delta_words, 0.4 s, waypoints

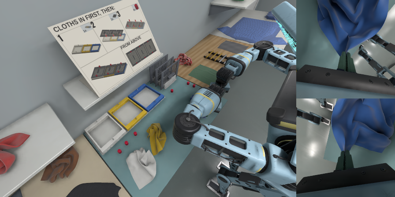R 416 759 624, 1 100 0, -98 1 18, 2. L 306 744 469, -1 100 -1, 92 0 -39, 2. Base. Camera 821, -7 76 65, 100 9 0

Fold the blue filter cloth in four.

R left 7 up 55 near 17 cw 8 close 2 L left 20 up 45 near 21 cw 5 close 2 B500500500
